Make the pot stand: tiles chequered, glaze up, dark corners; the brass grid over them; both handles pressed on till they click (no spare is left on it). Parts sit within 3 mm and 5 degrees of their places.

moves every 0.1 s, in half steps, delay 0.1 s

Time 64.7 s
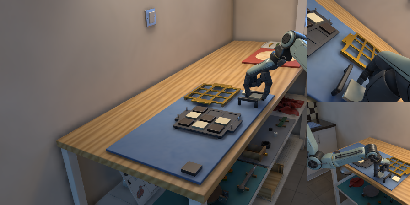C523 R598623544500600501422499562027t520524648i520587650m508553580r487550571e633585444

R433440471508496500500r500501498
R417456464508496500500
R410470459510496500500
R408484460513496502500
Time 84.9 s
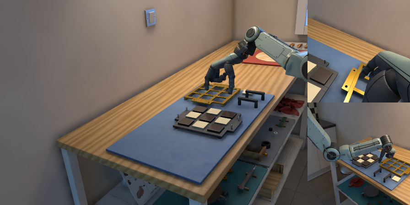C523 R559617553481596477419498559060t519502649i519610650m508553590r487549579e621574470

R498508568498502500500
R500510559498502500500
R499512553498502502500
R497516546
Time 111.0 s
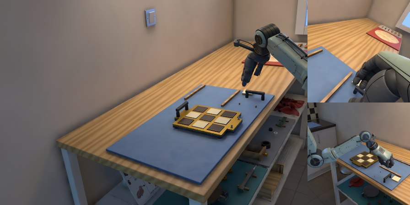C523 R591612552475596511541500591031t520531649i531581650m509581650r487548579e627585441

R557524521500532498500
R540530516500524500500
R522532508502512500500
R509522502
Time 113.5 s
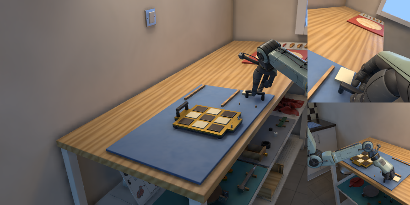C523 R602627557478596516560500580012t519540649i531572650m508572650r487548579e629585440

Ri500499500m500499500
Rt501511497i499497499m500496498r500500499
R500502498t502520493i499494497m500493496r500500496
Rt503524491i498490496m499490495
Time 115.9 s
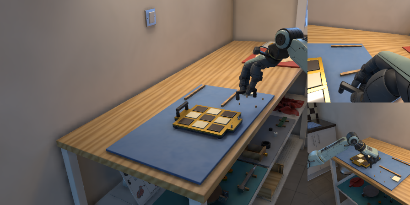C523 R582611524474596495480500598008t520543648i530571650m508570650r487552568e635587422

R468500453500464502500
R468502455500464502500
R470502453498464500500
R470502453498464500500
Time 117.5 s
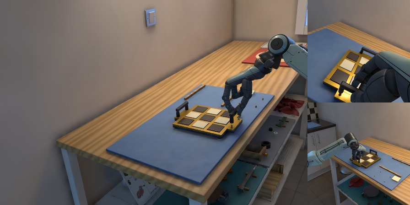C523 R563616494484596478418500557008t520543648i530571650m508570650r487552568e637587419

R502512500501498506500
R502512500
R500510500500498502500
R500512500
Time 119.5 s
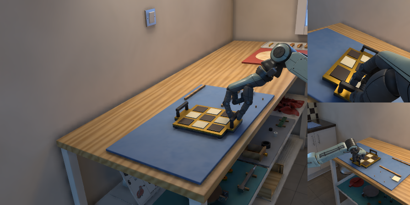C523 R564623495480596479417495556007t522543648i532570650m512569648r487552567e637587417

hold
R496520493
R496514493
R496506493
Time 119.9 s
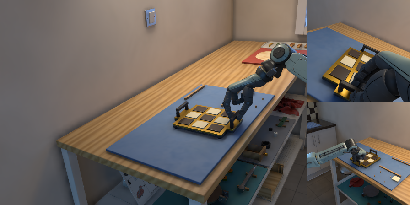C523 R563623495481596479417495555007t522543648i532570650m512569648r487552567e637587417

R496500493
R496496493
R496494493
hold
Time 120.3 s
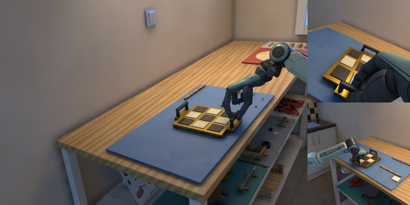C523 R563623494482596478417497555007t521543649i531570650m513569649r487552567e637587417

hold
R499498494t502526490i498488496m496489495
R499500494t501500500i500499500m500499500
Rt500499500i500501500m501500500
Rm501500500
Rt500500499i500500499m500500499
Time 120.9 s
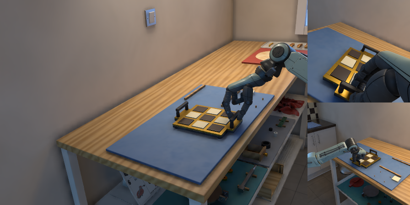C523 R563623494481596478417496555011t521541649i532571650m513571649r487552567e637587417

R499498496i500501499m500500499
R500486498t501496500i500505500m500504499r500500501
R502470498t500491500i499509500m498509500r500498506
R502452500t499490500i500511500m498511500r500497508
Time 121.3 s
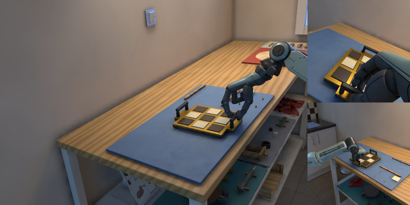C523 R563621493481596478417496555017t521538649i532575650m513574648r487551568e637587417

R504438497t499490500i499511500m497510501r500497508
R507426493496500501500t499491500i500510500m497510501r500499506
R514420487492500502500t499490500i500510500m498510501r500500504
R524424479490500502500t499490500i500510500m499510500
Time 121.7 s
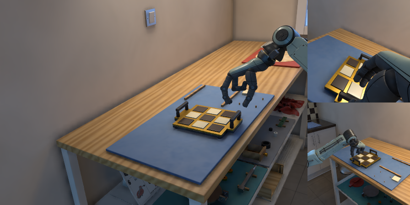C523 R564606492481595477417497556044t520526648i531589650m509588650r487548578e636587420

R533438471488498502500i500506500r500500501
R533464471486498503500t500496500i500501500
R528488476488500502500
R515500485492500502500
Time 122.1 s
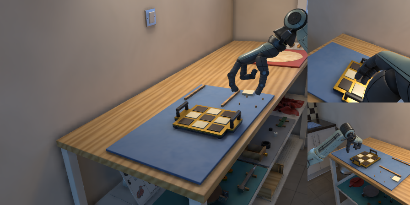C523 R571595486479593469417499555060t519517648i531596650m509596649r487548579e635587422

hold
hold
hold
hold
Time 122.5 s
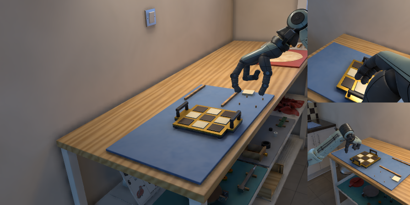C523 R572595485478592467417500555060t519517648i531595650m509596649r487548579e636587420

hold
hold
hold
hold
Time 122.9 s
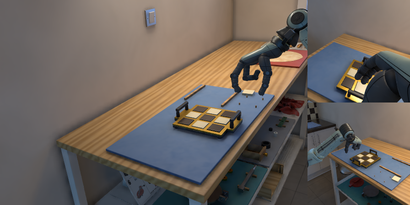C523 R572595485478592467417500555060t519517648i531595650m509596649r487548579e636587420

hold
hold
hold
hold
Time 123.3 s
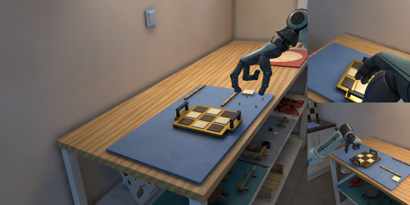C523 R572595485478592467417500555060t519517648i531595650m509596649r487548579e636587420

done
